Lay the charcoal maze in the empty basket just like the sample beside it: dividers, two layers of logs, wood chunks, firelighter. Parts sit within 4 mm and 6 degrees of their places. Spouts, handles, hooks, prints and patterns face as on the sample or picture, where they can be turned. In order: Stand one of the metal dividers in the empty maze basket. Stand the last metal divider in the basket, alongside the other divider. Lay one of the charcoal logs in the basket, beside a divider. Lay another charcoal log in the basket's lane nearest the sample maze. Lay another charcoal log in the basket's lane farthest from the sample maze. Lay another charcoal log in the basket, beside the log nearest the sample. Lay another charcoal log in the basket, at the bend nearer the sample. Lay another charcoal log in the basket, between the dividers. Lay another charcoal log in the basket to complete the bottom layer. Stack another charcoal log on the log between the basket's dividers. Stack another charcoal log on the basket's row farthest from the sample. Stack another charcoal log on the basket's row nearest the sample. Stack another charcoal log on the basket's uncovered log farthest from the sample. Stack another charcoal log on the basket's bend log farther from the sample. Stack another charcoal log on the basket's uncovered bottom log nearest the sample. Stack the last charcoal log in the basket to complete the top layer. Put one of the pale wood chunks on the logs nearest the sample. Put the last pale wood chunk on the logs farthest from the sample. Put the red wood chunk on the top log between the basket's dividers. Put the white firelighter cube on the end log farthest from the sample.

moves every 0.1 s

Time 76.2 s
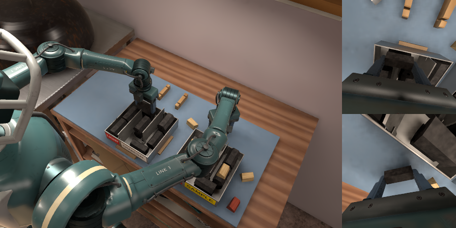C552 R554726401499600501402499478071e522657335 L476717424500600501584500446070e402649423

L500500500
hold
R500499500500500500494 L500497500
R500490500 L500488500
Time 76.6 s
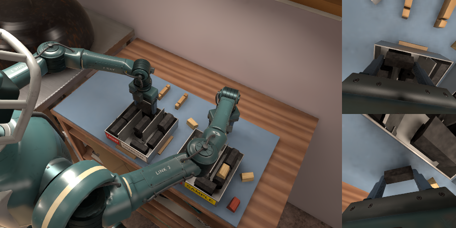C552 R554726401499600500402499478070e522657335 L476717424500600501584500446080e402649423

R499479500 L499478502
R496467499500499500500 L494475514502500500500
R490461498500496500500 L488478528504499499507
R481462496500494500500 L482487539505498498500
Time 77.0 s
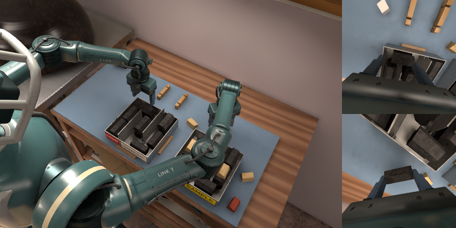C552 R552714400499600500403499475070e526652331 L474707429501600503584501446083e399644426

R472467495500491501500 L479495545505498497500
R466473493500489501500 L479501547505498497500
R462479493499488500500 L480503547506498497500
R459485492499487500500 L479504548506497497500
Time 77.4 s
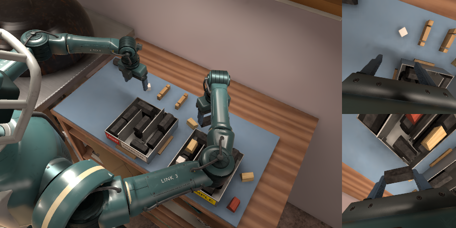C552 R539701398500600500408500461070e530647323 L464706449505599512586502449087e388642430

R458490492499487501500 L479505547506497497500
R457493492500486501500 L479505547506498497500
R456495492500486501500 L480506546506498497500
R457497491500486501500 L480507546505498496500
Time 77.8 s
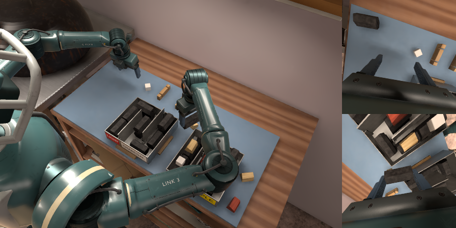C552 R520698394500600500418500443070e531647320 L455709469509598520588502452087e381644433

R456499492500486500500 L479507546505498496500
R457501492499486500500 L479507546506498497500
R457503492499486500500 L480508546506498497500
R457505492500487501500 L481511545506498496500
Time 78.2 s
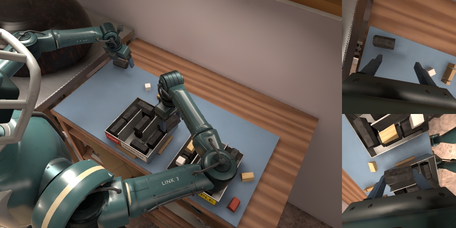C552 R502698390500600500432500427070e530648322 L445712489513595528589501455087e377647433

R459506492500487501500 L481512543505497496500
R468506494500490501500 L485512532504498498500
R480506496500494500500 L492510519503499499500
R491504498500497500500 L498506508
